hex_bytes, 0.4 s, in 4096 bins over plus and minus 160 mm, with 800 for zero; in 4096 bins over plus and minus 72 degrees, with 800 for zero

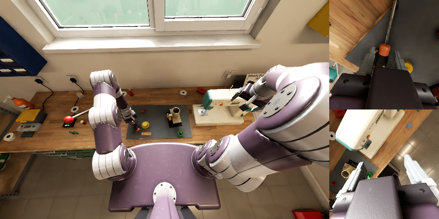R 390 448 306, 20 95 25, 77 0 -64, 91. L -258 834 376, 5 100 -6, 80 0 60, 42. Base. Camera 888, 0 86 52, 100 0 0

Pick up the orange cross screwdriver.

8008008008008008000838107FC8E58008008008D9800800800
